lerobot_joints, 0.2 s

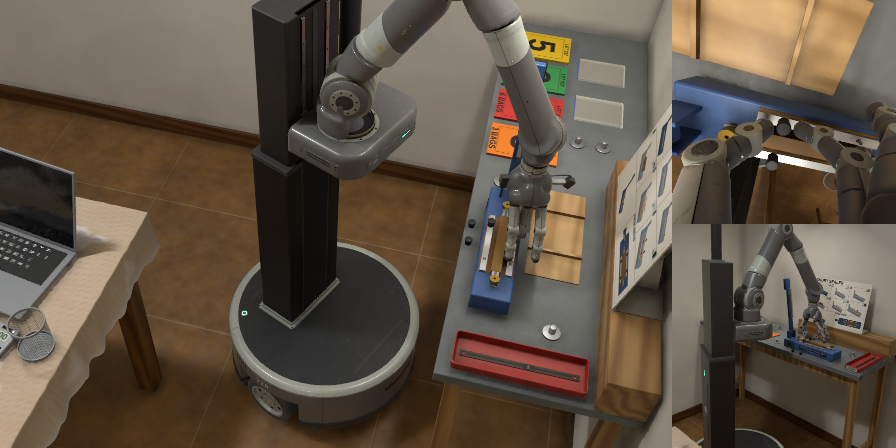R joints -26 26 -13 123 1 37 50, 489 112 90, 0 0 -100, 58 -81 0, 23, tips 0 -24 175, 30 100 173, 0 22 177, -30 101 173. Torso joints 783. Base. Camera 921 -1196 1495, -40 54 -74, 79 61 2
{"j1.pos": -26.5, "j2.pos": 26.3, "j3.pos": -13.4, "j4.pos": 122.7, "j5.pos": 1.3, "j6.pos": 37.3, "j7.pos": 50.0, "grip.pos": 15, "thumb_x.pos": 0.0, "thumb_y.pos": -24.3, "thumb_z.pos": 175.3, "index_x.pos": 30.3, "index_y.pos": 100.1, "index_z.pos": 173.1, "middle_x.pos": 0.0, "middle_y.pos": 21.7, "middle_z.pos": 177.4, "ring_x.pos": -30.3, "ring_y.pos": 100.6, "ring_z.pos": 173.2, "t1.pos": 783.5, "forward.pos": 0.0, "left.pos": 0.0, "turn_left.pos": 0.0}

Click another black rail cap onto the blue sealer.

{"j1.pos": -26.8, "j2.pos": 25.1, "j3.pos": -13.8, "j4.pos": 122.9, "j5.pos": 0.6, "j6.pos": 38.3, "j7.pos": 50.1, "grip.pos": 19, "thumb_x.pos": 0.0, "thumb_y.pos": -26.7, "thumb_z.pos": 175.3, "index_x.pos": 30.3, "index_y.pos": 116.1, "index_z.pos": 163.1, "middle_x.pos": 0.0, "middle_y.pos": 24.9, "middle_z.pos": 177.4, "ring_x.pos": -30.3, "ring_y.pos": 116.6, "ring_z.pos": 163.2, "t1.pos": 783.5, "forward.pos": 0.0, "left.pos": 0.0, "turn_left.pos": 0.0}
